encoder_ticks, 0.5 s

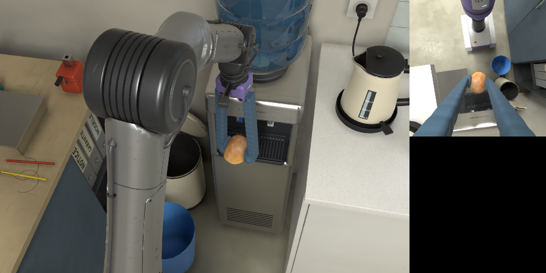R joints 8 23 108 -1 49 9, 640 -92 940, -1 -2 -100, 27 96 -2, 57. Torso joints 79. Camera -61 -232 2027, 55 18 -82, 22 -97 -7
2137,2314,3277,2031,2607,2145,57,79

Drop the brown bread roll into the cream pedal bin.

2039,2374,3303,2049,2518,2231,56,79
